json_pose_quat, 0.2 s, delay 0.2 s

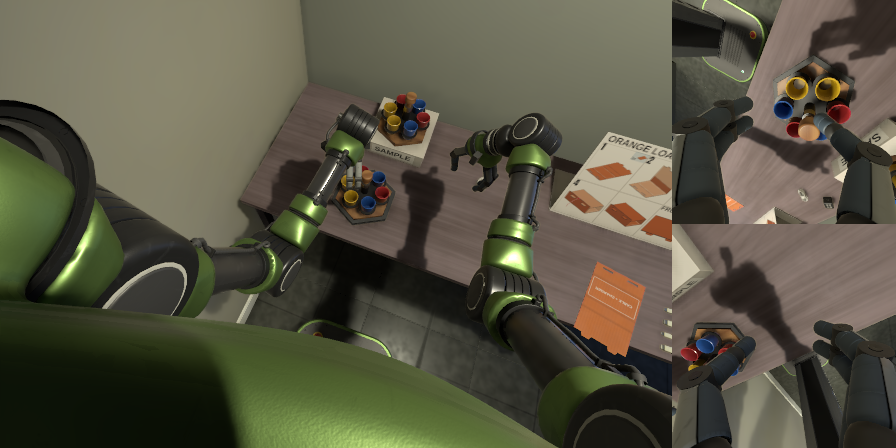R 649 -159 1062, -1 -2 -100, -43 -90 2, 63, tips 0 -40 145, 12 40 147, -12 39 147. L 566 143 1027, -19 -7 -98, 91 35 -20, 66, tips 0 42 145, 12 -41 146, -12 -42 147. Base. Camera 89 20 1816, 37 13 -92, 34 -94 0
{"right": {"position": [0.649, -0.159, 1.062], "rotation": [0.010, 0.975, -0.223, -0.001], "gripper": 0.063, "thumb": [0.000, -0.040, 0.145], "index": [0.012, 0.040, 0.147], "middle": [-0.012, 0.039, 0.147]}, "left": {"position": [0.566, 0.143, 1.027], "rotation": [0.058, -0.562, -0.821, 0.085], "gripper": 0.066, "thumb": [0.000, 0.042, 0.145], "index": [0.012, -0.041, 0.146], "middle": [-0.012, -0.042, 0.147]}, "base": [0.000, 0.000, 0.000]}

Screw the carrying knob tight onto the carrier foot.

{"right": {"position": [0.650, -0.160, 1.061], "index": [0.012, 0.040, 0.146], "middle": [-0.012, 0.040, 0.147]}, "left": {"position": [0.559, 0.147, 1.027]}}
